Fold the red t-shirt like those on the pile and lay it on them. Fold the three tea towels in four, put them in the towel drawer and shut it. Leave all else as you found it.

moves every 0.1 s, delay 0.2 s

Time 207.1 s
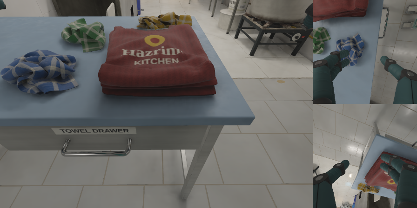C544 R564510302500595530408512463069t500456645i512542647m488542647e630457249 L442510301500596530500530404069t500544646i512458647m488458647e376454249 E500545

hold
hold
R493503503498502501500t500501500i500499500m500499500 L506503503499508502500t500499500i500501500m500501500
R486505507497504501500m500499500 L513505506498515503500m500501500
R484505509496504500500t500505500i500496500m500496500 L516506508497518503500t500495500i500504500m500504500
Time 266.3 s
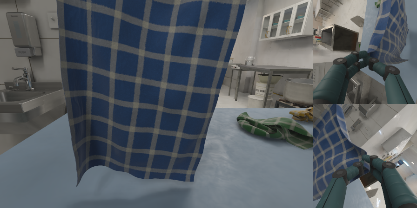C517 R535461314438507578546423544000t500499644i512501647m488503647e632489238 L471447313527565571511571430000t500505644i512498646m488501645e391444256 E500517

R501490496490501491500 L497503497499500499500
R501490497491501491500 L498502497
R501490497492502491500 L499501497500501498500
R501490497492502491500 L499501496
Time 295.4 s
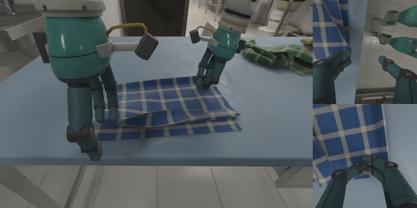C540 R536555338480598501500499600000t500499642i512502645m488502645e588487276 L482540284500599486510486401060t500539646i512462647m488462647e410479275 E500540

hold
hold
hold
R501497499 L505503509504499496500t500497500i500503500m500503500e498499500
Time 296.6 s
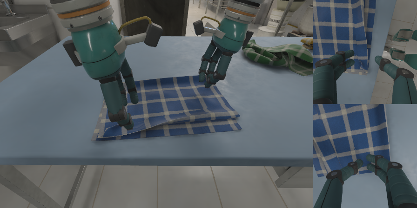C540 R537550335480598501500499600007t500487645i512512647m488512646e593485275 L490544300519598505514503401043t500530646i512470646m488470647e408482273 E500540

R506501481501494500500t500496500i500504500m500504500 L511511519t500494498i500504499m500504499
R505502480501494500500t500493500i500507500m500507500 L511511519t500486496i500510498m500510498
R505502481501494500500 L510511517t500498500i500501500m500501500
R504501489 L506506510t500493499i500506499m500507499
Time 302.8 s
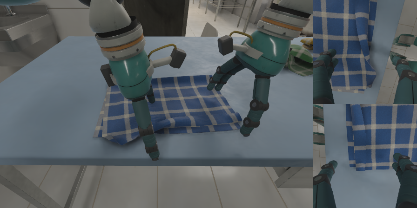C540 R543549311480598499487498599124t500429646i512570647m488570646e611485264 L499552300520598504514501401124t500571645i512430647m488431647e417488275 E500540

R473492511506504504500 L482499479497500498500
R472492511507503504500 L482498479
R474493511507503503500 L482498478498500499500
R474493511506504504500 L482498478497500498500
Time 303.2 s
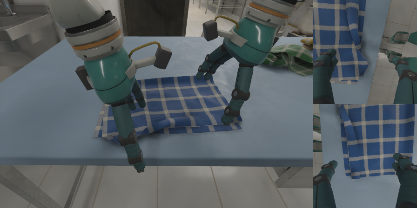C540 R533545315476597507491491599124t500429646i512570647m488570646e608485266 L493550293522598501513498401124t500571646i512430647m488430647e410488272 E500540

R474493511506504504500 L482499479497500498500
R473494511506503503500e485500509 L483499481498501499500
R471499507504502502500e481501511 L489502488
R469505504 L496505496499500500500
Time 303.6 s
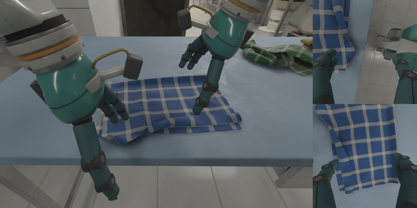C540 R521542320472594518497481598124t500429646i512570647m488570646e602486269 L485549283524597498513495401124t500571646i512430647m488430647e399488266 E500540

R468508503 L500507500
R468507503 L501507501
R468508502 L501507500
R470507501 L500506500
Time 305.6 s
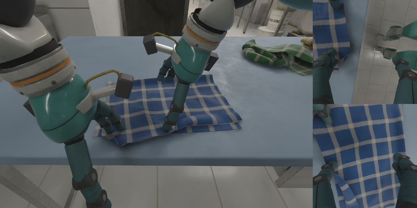C540 R510551317471593520499478598124t500429646i512570647m488570646e593492272 L483554281524597498512495401124t500571646i512430647m488429646e397489264 E500540

R517501500
R517501500
R519500500
R521500501
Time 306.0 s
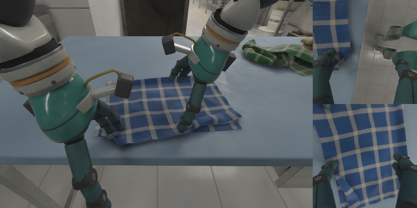C540 R517551316471594520499478598124t500429646i512570647m488570646e599491269 L483554281524597498512495401124t500571646i512430647m488430646e397489264 E500540

R522500502
R522500502 Lm500502501
R521500502
R521500502
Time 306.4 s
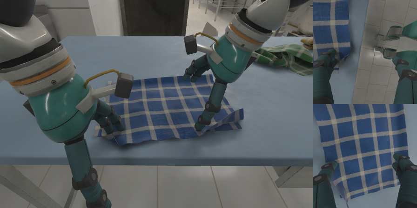C540 R527551317471593520499478598124t500429646i512570647m488570646e606490266 L483554281524597498512495401124t500571646i512430647m488430646e397489264 E500540

R522500502
R522500502
R522500502
R522501501
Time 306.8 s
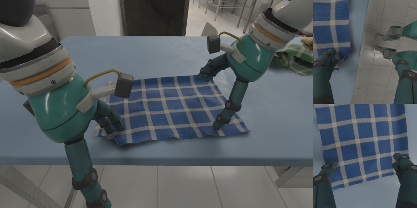C540 R536551318471593520499478598124t500429646i512570647m488570646e612488262 L483554281524597498512495401124t500571646i512430647m488430647e397489264 E500540

R522500502e512492492
R522500502e511491492
R521500502
R520499501 L500499500
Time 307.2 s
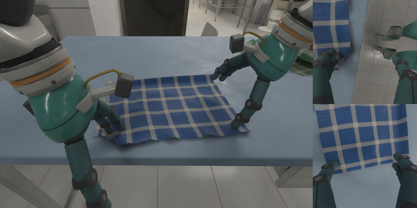C540 R547551319471593520499478598124t500429646i512570647m488570646e619485257 L483554281524597498512495401124t500571646i512430647m488430647e397489264 E500540

R517493499 L500491500
R514485498 L500482500
R512480498 L500478500m500500499
R510482497 L500479499
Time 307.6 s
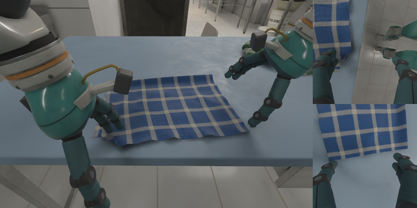C540 R554549318471593520499478598124t500429646i512570647m488570646e622483254 L483551281524597498512494401123t500571646i512430647m488431647e397488264 E500540

R506489498 L500487500m500499500
hold
L500500500m500499500
hold
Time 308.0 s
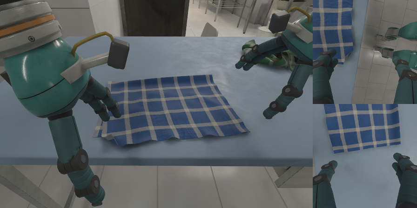C540 R558542317471593520499478598124t500429646i512570647m488570646e625478251 L483544281524597497513494401124t500571646i512430647m488430647e396484265 E500540

hold
hold
R499495505502500498500t500503501m500498501 L492496504503500501500t500497501i500501501m500502501
R497489510504501497500t500510502i500494502m500493502 L483491508506501503500t500491502i500507502m500507502
R496486511504502497500t500505500i500496500m500495500 L480489509507501503500t500495500i500504500m500505500
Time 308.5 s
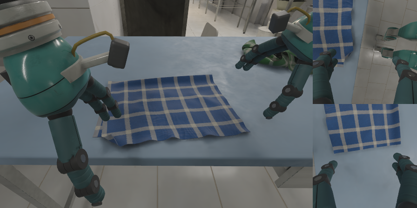C540 R558542318471593521499478598124t500429646i512570647m488570646e625478251 L483544281524597498512495401124t500571646i512430647m488430647e396484266 E500540

R496486511504502496500i500493499 L480489509507501503500
R497486511504502496500t500500499i500499499m500498499 L480489510507501504500t500500499i500501499m500502499
R497486511505502496500t500505499i500497499m500497499 L480489509507501504500t500499499i500503499m500503499
R497487510505502497500t500502500i500496500m500496500 L480489509507501504500t500498499m500504499
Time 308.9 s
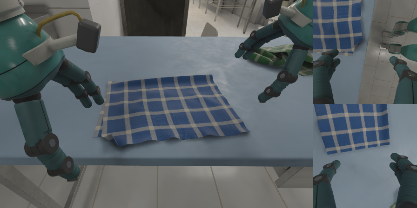C540 R556536323477593527500472596112t500435646i512563647m488564647e624476254 L474539286520598508511506401113t500565646i512435647m488436647e391479263 E500540

R496486510505501497500t500506500i500492500m500495500 L481489509507501504500t500497500i500504500m500504500
R497486511504501496500t500502500i500496500m500495500 L481489509507501504500t500496500i500504500m500504500
R497487511504502496500t500506500i500496500m500495500 L480489509507501503500i500505500m500506500
R497487511504502497500t500507500i500496500m500495500 L480489509507501503500t500497500i500504500
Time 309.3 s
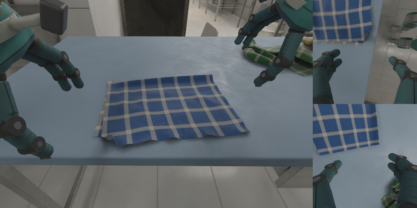C540 R555529328483592535501465594100t500441646i512557647m488559647e621474258 L464533290513597520508519402105t500562646i512439647m488441647e385472258 E500540

R497486511505502497500t500509500i500496500m500495500 L481490509507501504500t500494500i500504500m500505500
R497486511505502496500t500507500i500496500m500495500 L481490509507501504500t500497500i500505500m500504500
R497487511504501496500t500506500i500492500m500495500 L480490509507501504500t500494500m500506500
R497487511504501497500t500505500i500495500m500495500 L480490509507501503500t500498500i500505500
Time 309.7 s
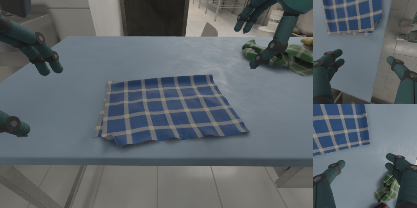C540 R554524333488590541501459591088t500448646i512554647m488554647e619472260 L456529294509595529506528404095t500557646i512444647m488446646e381468255 E500540

R497486511505502496500t500506500i500493500m500491500 L481489509507501503500t500494500i500505500m500506500
R496486510505502496500t500505500m500495500 L480489509507501504500i500505500e491486487
R496487511504502497500t500506500i500492500m500495500 L480490509507501504500t500493500i500505500m500505500
R497487511504502497500t500505500i500495500m500495500e492491507 L481490509507501503500t500497500i500505500
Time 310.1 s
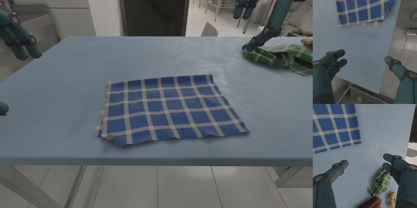C540 R553518337495588547501453588074t500455646i512547647m488546647e615470264 L447524298505592539503539408084t500552646i512450647m488453646e376464249 E500540

R497488510504501496500t500499500i500495500m500495500 L482490508507500503500t500498500i500505500
R498492506503501498500t500502500i500496500m500495500 L489493505504500502500t500498500i500504500
Rt500506499i500496500 Lt500497500
R501500500500500500500t500502500i500498500 Lt500496500
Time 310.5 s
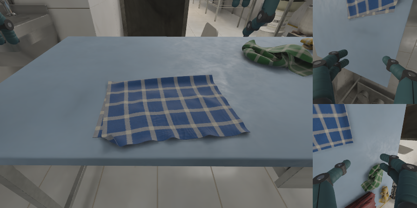C540 R551512342500585552500448585065t500458646i512540647m488541647e612467267 L439520302501588548500548412075t500548646i512455647m488456646e372459242 E500540

R501500500t500506499i500494499m500494499 L500500500t500496500i500504500m500505500
Rt500498500i500500499m500499500 Lt500499500i500501500m500501500
Rt500498500i500501500 B500499500
Li500499500 B501497500
Li500499500 B501495500
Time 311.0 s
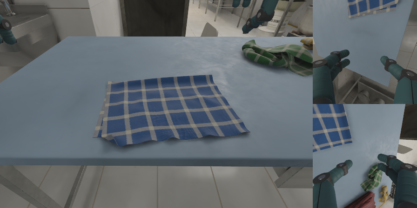C540 R552512342500585553501447585055t500464645i512535646m488536646e612467267 L439520302500588548500548412068t500544646i512458647m488459646e372458242 E500540

B502492500
B503489500
B503487500
B503485500
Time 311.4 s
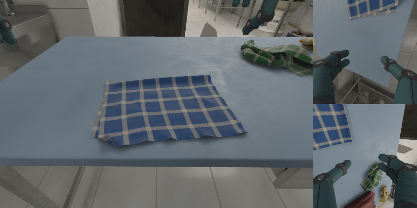C540 R552512342500585552501448585059t500461645i512538647m488537646e612467267 L439520302501588548500548412069t500544646i512458647m488458646e372459242 E500540

B504483500
B505481500
B505479500
B505477499
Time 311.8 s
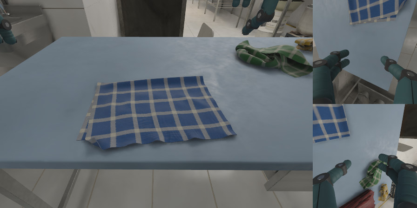C540 R552512342500585553501447585059t500461645i512538647m488537646e612467267 L439520302501588548500548412069t500544646i512458647m488458646e372459242 E500540

B505475499
B506473500
B507472500
B507470500
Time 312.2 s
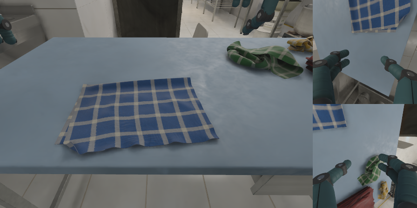C540 R552512342500585552501448585059t500461645i512538647m488537646e612467267 L439520302501588548500548412069t500544646i512458647m488458646e372459242 E500540

B507469500
B508468500
B508466499
B508464499
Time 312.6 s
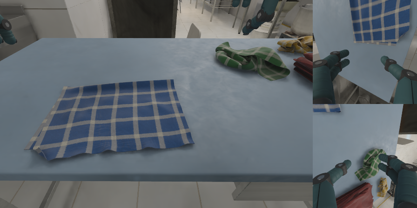C540 R552512342500585552501448585059t500461645i512538647m488537646e612467267 L439520302500588548500548412069t500544646i512458647m488458646e372459242 E500540

B508464500
B509463500
B509462500
B509461500
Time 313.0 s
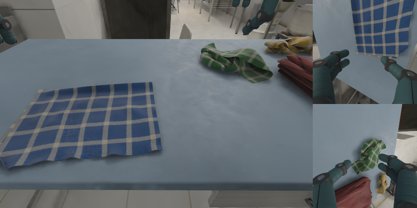C540 R552512342500585552501448585059t500461645i512538647m488537646e612467267 L439520302500588548500548412069t500544646i512458647m488458646e372459242 E500540

B509461500
B509461499
B509460499
B509461500
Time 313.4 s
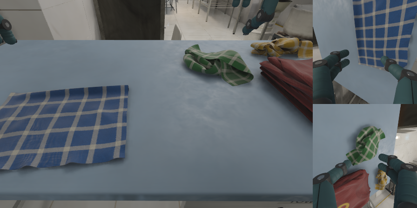C540 R552512342500585552501448585059t500461645i512538647m488537646e612467267 L439520302500588548500548412069t500544646i512458647m488458646e372459242 E500540

B510461500
B510460500
B509461499
R500500500 B509461499
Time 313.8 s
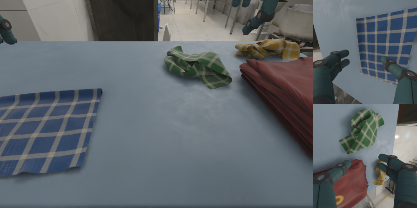C540 R552512342500585553501447585059t500461645i512538647m488537646e612467267 L439520302500588548500548412069t500544646i512458647m488458646e372459242 E500540

B509462500
B509462500
B508463500
B508465500
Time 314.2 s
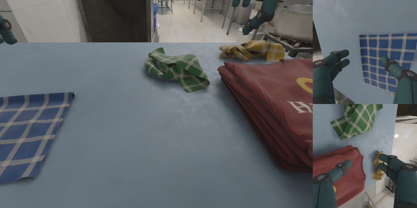C540 R551512342500585553501447585059t500461645i512538647m488537646e614467268 L439520302500588548500548412069t500544646i512458647m488458646e374459242 E500540

B508466500
B508467499
B507469499
B507470500
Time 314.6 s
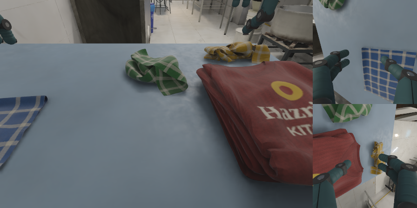C540 R551512342500585553501447585059t500461645i512538647m488537646e611467267 L439520302500588548500548412069t500544646i512458647m488458646e372459242 E500540

B507471500
B506473500
B506475500
B505477500
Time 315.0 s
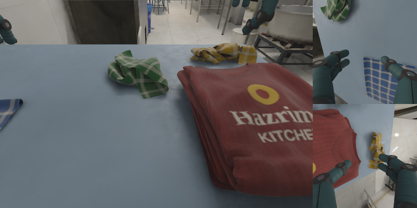C540 R551512342500585553501447585059t500461645i512538647m488537646e613467268 L439520302500588548500548412069t500544646i512458647m488458646e373459242 E500540

B505478500
B505480500
B504483499
B503485499
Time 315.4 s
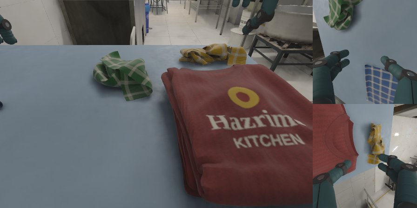C540 R551512342500585552501448585059t500461645i512538647m488537646e612467267 L439520302500588548500548412069t500544646i512458647m488458646e372459242 E500540

B503487500
B503490500
B502492500
B501494500
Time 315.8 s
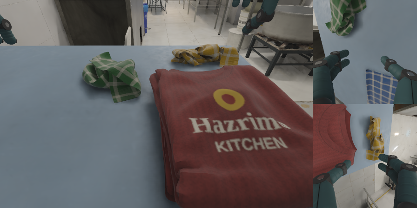C540 R551512342500585552501448585059t500461645i512538647m488537646e611467267 L439520302500588548500548412069t500544646i512458647m488458646e372459242 E500540

B501496500
hold
hold
hold
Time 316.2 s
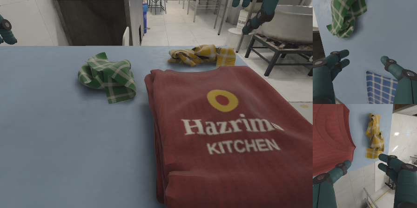C540 R551512342500585552501448585059t500461645i512538647m488537646e611467267 L439520302500588548500548412069t500544646i512458647m488458646e372459242 E500540

hold
hold
R503501507499506504500t500501500m500499500
R505505514497512509500t500505500i500496500m500496500
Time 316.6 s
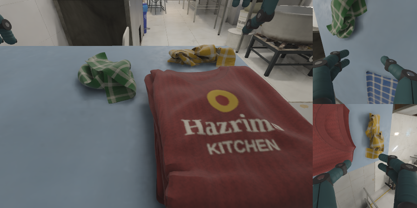C540 R551512342500585552501448585059t500461645i512538647m488537646e612467267 L439520302500588548500548412069t500544646i512458647m488458646e372459242 E500540

R505510516496514511500t500503500i500497500m500497500
R506512516497514510500t500507499i500494499m500495499
R506511516497514510500t500502500i500497500m500498500
R506511516496514511500t500506499i500496500m500495500
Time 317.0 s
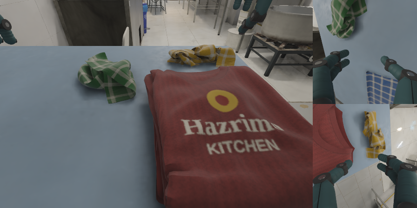C540 R553515347498587549518452586054t500464646i512536647m488535647e610469268 L439520302500588548500548412069t500544646i512458647m488458646e372459242 E500540

R506512516496514510500t500501501m500498501
R506512516497514510500t500506500i500496500m500496500
R506511517497514510500t500501500i500498500m500498500
R506512516496513510500t500506499i500496500m500495499
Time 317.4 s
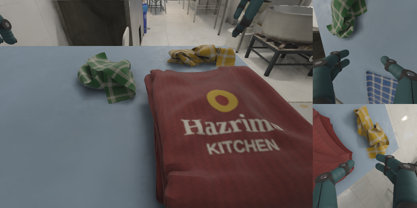C540 R556520354495589545543462582045t500469645i512531646m488531646e606473270 L439520302500588548500548412069t500544646i512458647m488458646e372459242 E500540

R506512516496513511500t500501500i500498500m500498500
R506512516497514511500t500505499i500497499m500497499
R506512515497514510500t500500501i500498500m500498500
R506512515497513509500t500504500i500497500m500497500
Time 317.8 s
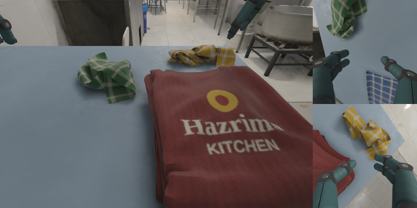C540 R558525361489590541565475572037t500473645i512528646m488527646e602477272 L439520302500588548500548412069t500544646i512458647m488458646e372459242 E500540

R504514512498508506500t500500501i500498501m500499501
R501516508t500504499i500498500m500498500
R501518506t500499500i500499500m500499500
R502518506t500499500m500501500
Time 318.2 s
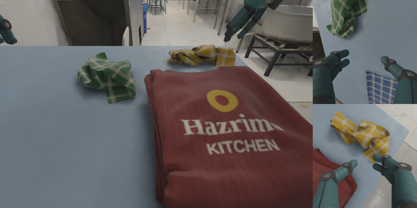C540 R560531367484590540579488560033t500475645i512525646m488525646e596481274 L439520302500588548500548412069t500544646i512458647m488458646e372459242 E500540

R502519506i500499500m500499500
R501519506i500501500m500501500
R501519505t500504500i500498500m500497500
R501517505t500501500i500499500m500498500
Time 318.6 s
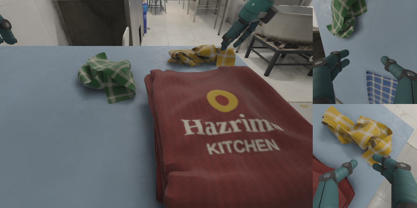C540 R561538370484590540579487560032t500475645i512524646m488525646e593484275 L439520302500588548500548412069t500544646i512458647m488458646e372459242 E500540

R501511503t500504499i500496499m500497499
Rt500499500i500499500m500500501
Rm500500501
Ri500501501
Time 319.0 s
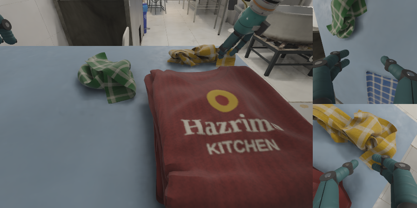C540 R561545372484590540579487560027t500478645i512522646m488522646e588486276 L439520302500588548500548412069t500544646i512458647m488458646e372458242 E500540

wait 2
R500501500
R500502500
R500502500
R500501500
hold
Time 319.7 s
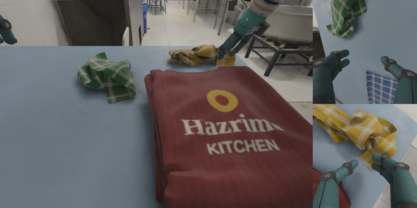C540 R561546372484590540579487560029t500476645i512523647m488523647e588486276 L439520302500588548500548412069t500544646i512458647m488458646e372459242 E500540

hold
R499505501500502500500i500499499m500498499
R499510501500504500500t500504499i500496499m500495499
R499512501500504499500t500501500i500498500m500498500
R500511502500504499500t500504499i500497499m500496499
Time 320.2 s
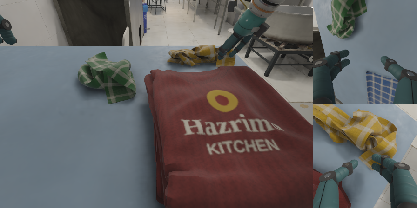C540 R561547372485590540580487559029t500476645i512523647m488522647e588487276 L439520302500588548500548412069t500544646i512458647m488458646e372459242 E500540

R499511502500504500500t500499501i500501501m500502501
R499511502500504500500
R500508501
R499505500m500501500
